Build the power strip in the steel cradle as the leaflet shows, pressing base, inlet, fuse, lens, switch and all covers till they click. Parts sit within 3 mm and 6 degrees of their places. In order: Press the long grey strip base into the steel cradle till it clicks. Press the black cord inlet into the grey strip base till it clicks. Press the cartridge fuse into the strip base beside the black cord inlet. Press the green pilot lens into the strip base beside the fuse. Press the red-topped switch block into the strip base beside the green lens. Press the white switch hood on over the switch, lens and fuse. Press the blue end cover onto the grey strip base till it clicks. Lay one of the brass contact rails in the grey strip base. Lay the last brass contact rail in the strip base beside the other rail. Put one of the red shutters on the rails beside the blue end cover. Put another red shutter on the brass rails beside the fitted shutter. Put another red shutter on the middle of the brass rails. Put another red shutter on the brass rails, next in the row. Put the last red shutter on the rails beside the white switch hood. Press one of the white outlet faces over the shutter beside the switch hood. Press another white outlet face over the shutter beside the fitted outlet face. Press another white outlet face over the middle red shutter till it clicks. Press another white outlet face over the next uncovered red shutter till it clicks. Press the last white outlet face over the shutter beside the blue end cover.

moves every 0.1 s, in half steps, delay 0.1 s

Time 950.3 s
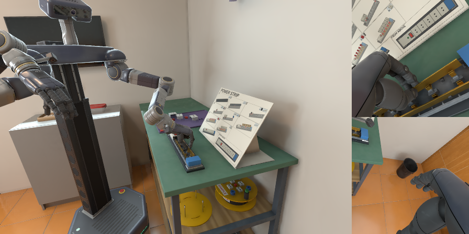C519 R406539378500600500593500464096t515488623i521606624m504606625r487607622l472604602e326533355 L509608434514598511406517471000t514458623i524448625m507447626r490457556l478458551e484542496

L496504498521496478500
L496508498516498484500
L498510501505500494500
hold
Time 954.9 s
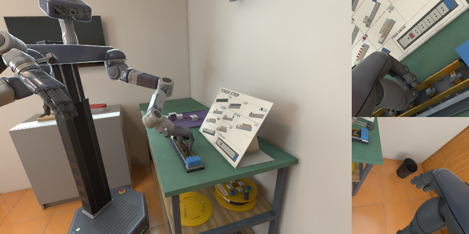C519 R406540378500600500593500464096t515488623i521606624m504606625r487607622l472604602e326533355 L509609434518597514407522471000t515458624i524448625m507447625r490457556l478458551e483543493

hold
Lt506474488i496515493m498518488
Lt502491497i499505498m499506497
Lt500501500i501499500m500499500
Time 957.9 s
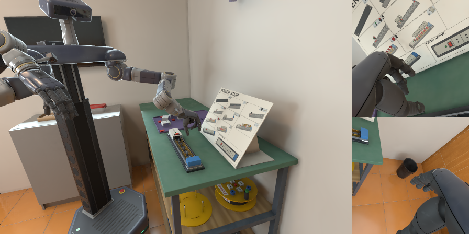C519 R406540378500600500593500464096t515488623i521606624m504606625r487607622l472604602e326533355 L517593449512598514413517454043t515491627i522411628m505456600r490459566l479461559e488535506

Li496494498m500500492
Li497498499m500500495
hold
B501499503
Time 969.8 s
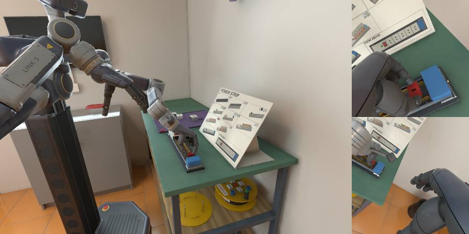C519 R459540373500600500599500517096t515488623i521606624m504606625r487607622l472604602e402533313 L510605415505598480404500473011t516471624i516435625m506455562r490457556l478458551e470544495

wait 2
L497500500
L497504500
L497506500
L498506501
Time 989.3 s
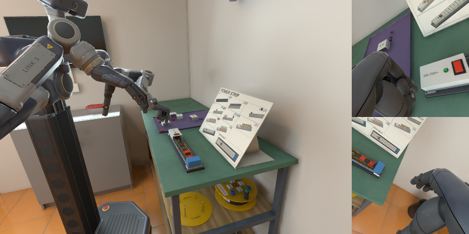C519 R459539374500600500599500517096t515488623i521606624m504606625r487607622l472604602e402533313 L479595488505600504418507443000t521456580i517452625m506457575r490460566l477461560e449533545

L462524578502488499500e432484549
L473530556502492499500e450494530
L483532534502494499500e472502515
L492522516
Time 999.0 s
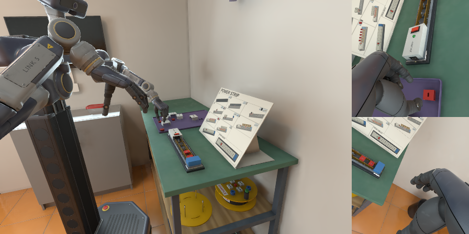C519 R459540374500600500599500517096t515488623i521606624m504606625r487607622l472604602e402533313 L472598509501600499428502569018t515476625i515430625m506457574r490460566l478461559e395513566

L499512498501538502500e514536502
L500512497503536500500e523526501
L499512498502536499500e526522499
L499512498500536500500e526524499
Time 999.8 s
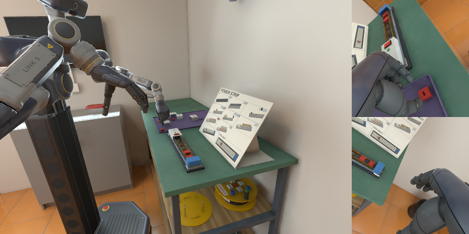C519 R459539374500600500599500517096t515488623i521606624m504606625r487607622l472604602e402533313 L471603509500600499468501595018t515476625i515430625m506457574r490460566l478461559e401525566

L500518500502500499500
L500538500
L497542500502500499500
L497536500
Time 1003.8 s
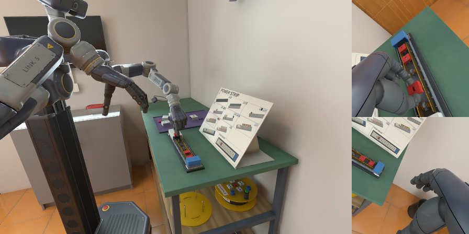C519 R460539373500600500599500517096t515488623i521606624m504606625r487607622l472604602e402533313 L497597451500600501472499596007t515468624i515436625m507455563r490457556l478458551e455519542

L532522435
L520528456
L511532475
L506520491
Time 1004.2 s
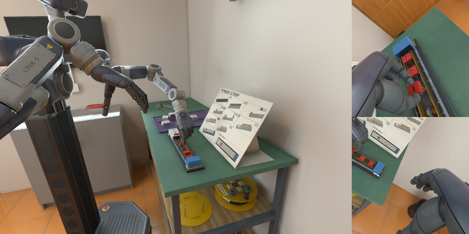C519 R459540373500600500599500517096t515488623i521606624m504606625r487607622l472604602e402533313 L504603438500600501473499596007t515468624i515436625m507455563r490457556l478458551e464525528

L500506500
hold
hold
hold
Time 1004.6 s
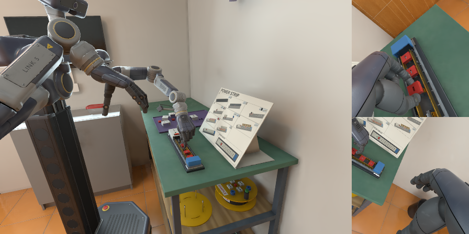C519 R459540373500600500599500517096t515488623i521606624m504606625r487607622l472604602e402533313 L504605437501600501473499596007t515468624i515436625m507455563r490457556l478458551e465527527

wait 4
L497500502
L498504504
L498506504
L498506501
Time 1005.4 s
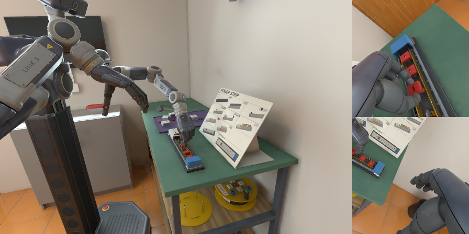C519 R459540373500600500599500517096t515488623i521606624m504606625r487607622l472604602e402533313 L504606438501600501473499596007t515468624i515436625m507455563r490457556l478458551e465527527

L498508501
L498512501t501486495e504502492
Le502502496
L498500501500500500500
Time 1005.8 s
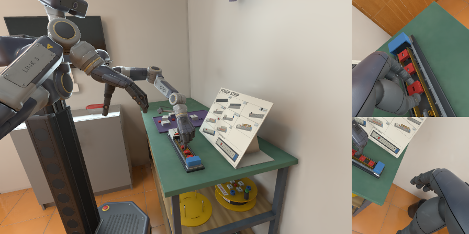C519 R459540373500600500599500517096t515488623i521606624m504606625r487607622l472604602e402533313 L504608438500600501473499596007t515467624i515436625m507455563r490457556l478458551e465528526

hold
hold
Lt500493498i501507498
Lt500501500i500501500
Lt500502500i500499500
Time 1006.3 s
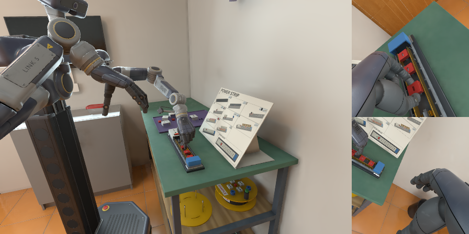C519 R459540373500600500599500517096t515488623i521606624m504606625r487607622l472604602e402533313 L504608438500600501473499596007t515468624i515435626m507455563r490457556l478458551e465528526

Lt500503500i500497500
Lt500503500i500496500
Lt500508500i500493500m500501503r500501502l500501501
Li500495500m500501506r500504503l501502505
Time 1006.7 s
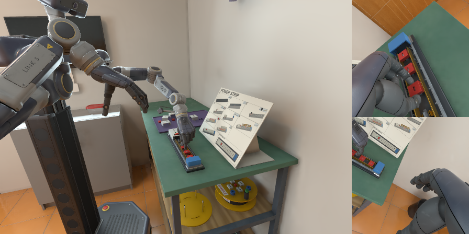C519 R459540373500600500599500517096t515488623i521606624m504606625r487607622l472604602e402533313 L504608438500600501473499596013t515471624i515431626m507455563r490457556l478458551e465528526

Lt500506500r500501505l500501503
Lm500500506r500501503l501501505
Lm500500506r500499505l500501504
L497488502
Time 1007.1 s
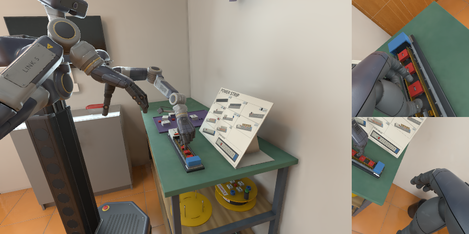C519 R459540373500600500599500517096t515488623i521606624m504606625r487607622l472604602e402533313 L504608438500600501473499596021t515478624i515427626m507457570r490459561l478460556e465528526

L497470507l500501502
L495458528m500500501r500500502
L490460561i500501500l501500501e472478550
L487468588e456484566
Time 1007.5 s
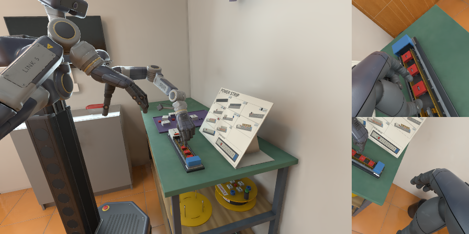C519 R460540373500600500599500517096t515488623i521606624m504606625r487607622l472604602e402533313 L504602440500600501473499596022t515478624i515427626m507457573r490459564l478461559e464525529

L485476604r500501501e443496572
L484484609e435506571
L484490609e430504567
L483492608e430506557
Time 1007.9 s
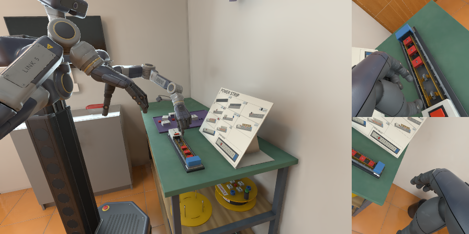C519 R459539374500600500599500517096t515488623i521606624m504606625r487607622l472604602e402533313 L501597464501600501473499596021t515478624i515428626m507457574r490460566l479461559e447523549

L483492608e430508550
L484494609e431510542
L484496609500502500500e434510535
L484498609e441506527
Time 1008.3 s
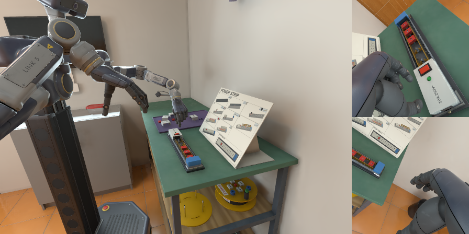C519 R459539374500600500599500517096t515488623i521606624m504606625r487607622l472604602e402533313 L498596485501600501473500596021t515478624i515428626m507457574r490460566l479461559e435525557

L483500608
L486498608
L486500608e458504513
L483500608e465500510
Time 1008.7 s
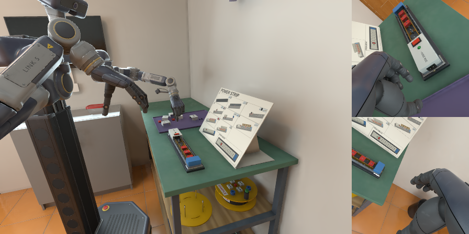C519 R459539374500600500599500517096t515488623i521606624m504606625r487607622l472604602e402533313 L495595509501600500474500596021t515478624i515428626m507457574r490460566l479461559e422527562

L483502608e470506506
L486504608e481506504
L484508609501502502500e491504501
L486512601e494508499
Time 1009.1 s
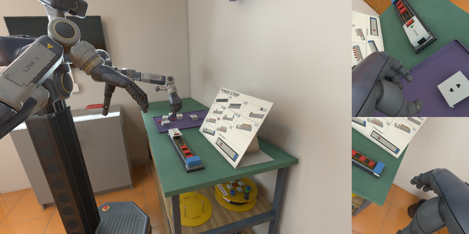C519 R459539374500600500599500517096t515488623i521606624m504606625r487607622l472604602e402533313 L492596532501600500474500596021t515478624i515428626m507457574r490460566l479461559e414528564

L486516591500500500500e503512498
L489520571e508508497
L492526547
L494524526
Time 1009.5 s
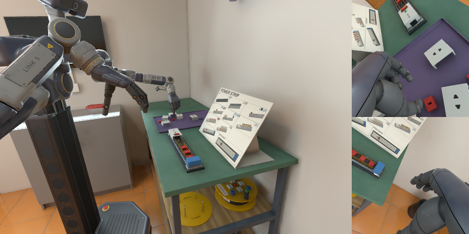C519 R459539374500600500599500517096t515488623i521606624m504606625r487607622l472604602e402533313 L490600554501600500474501597021t515478624i515428626m507457574r490460566l479461559e415531564

L497512510
hold
hold
hold
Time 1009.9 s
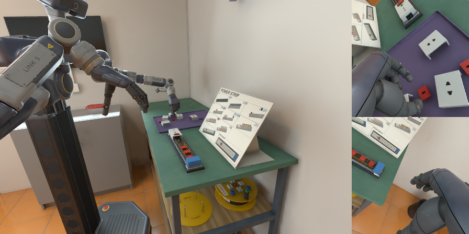C519 R459539374500600500599500517096t515488623i521606624m504606625r487607622l472604602e402533313 L489603556500600500474500597021t515478624i515428626m507457574r490460566l479461559e415532563

hold
hold
L499498498
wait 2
L499516498
L499534498
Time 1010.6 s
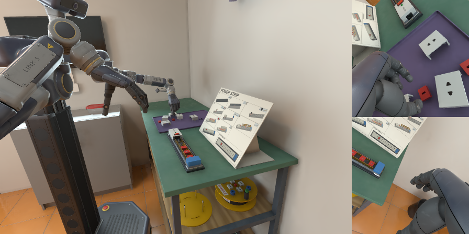C519 R459539374500600500599500517096t515488623i521606624m504606625r487607622l472604602e402533313 L489604556501600500474500597021t515478624i515428626m507457574r490460566l479461559e415533563

L499540498
L499534498
L499526498
L496518498
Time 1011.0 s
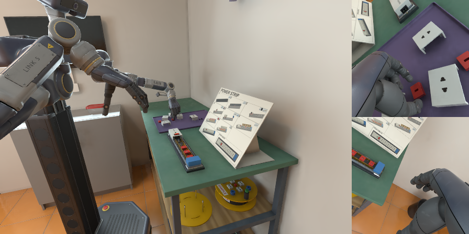C519 R459539374500600500599500517096t515488623i521606624m504606625r487607622l472604602e402533313 L490611556500600500474500597021t515478624i515428626m507457574r490460566l479461559e417537562

L497508500
hold
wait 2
Lt500492501i500506500
Lt500489500i500510500
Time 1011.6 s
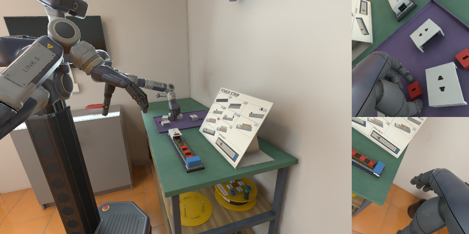C519 R459539374500600500599500517096t515488623i521606624m504606625r487607622l472604602e402533313 L489613555501600500474500597021t515478624i515428626m507457574r490460566l479461559e417538561

L497500500501500502500t500497499i500505499
Lt500492498i501511498m500500498r500500498l500500498
Lt501488497i502515496m500500497r500500497
Lt501487497m500500497l501500497
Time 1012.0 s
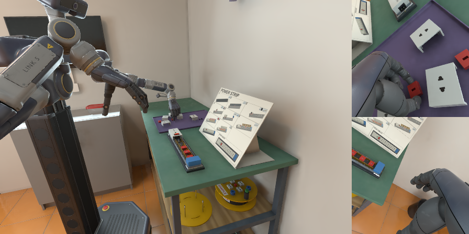C519 R459539374500600500599500517096t515488623i521606624m504606625r487607622l472604602e402533313 L489613555500600500474500597011t515472624i515435625m507457573r490460565l479461559e417538561

L498488501m500500497r500500497
L499468498t501487497m500500497r500500497l501499497e495478506
L500446490500496500500m500500497e485466510
L501434477500488500500m500500497r500500497l500500498e475464513
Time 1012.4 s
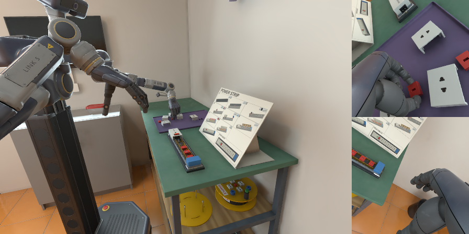C519 R460539374500600500599500517096t515488623i521606624m504606625r487607622l472604602e402533313 L489609555500600500474500597010t515471624i515435625m507457569r490460561l479460555e416534563

L501444474500488500500m500500497l500500498e477474509
L498472484m500500497r500499497l500500498e491488504
L499494496499498498500e498498501
Lm500499498l500499498
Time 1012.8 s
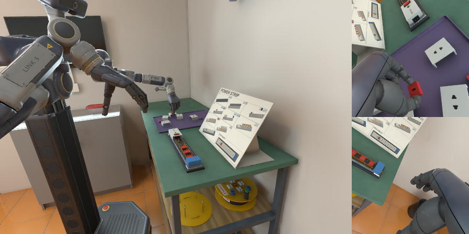C519 R459540374500600500599500517096t515488623i521606624m504606625r487607622l472604602e402533313 L490600551500600501468499595010t515471624i515435625m507457565r490460558l479460553e412530564

hold
Lm500499498r499499499
hold
Le498522497
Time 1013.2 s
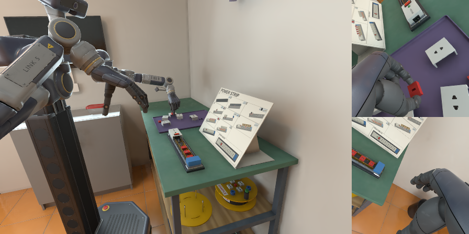C519 R459539374500600500599500517096t515488623i521606624m504606625r487607622l472604602e402533313 L490600551500600500468500595011t515471624i515435625m507455563r490458557l479459551e412530564

Lr500499499l500499500e497544492
Le496554488
Le498556484
Le502554482
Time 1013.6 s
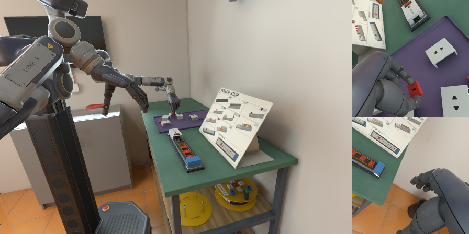C519 R459539374500600500599500517096t515488623i521606624m504606625r487607622l472604602e402533313 L490600551500600500468500595011t515471624i515435625m507455562r490458556l478458551e411541562

Le506550481
Le509548479
Le511548475
Le515546472
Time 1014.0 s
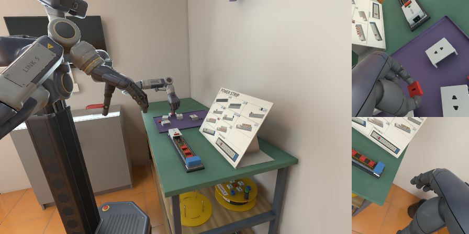C519 R459539374500600500599500517096t515488623i521606624m504606625r487607622l472604602e402533313 L490600551500600500468500595011t515471624i515435625m507455562r490458556l478458551e411549558

L499498498e515542472
L499484478501492502500e502534479
L504466453501480502500
L506466432500472500500
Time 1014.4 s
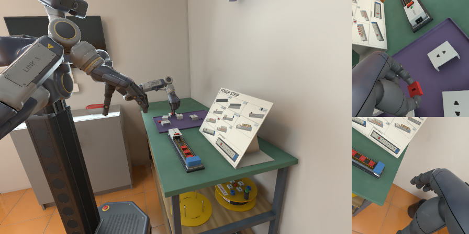C519 R460539374500600500599500517096t515488623i521606624m504606625r487607622l472604602e402533313 L490596547500600500461500592011t515471624i515435625m507455562r490458556l478458551e412560552

L506478419500466500500
L508488411500464500500
L508494411499464498500e479536473
L509496413499464498500
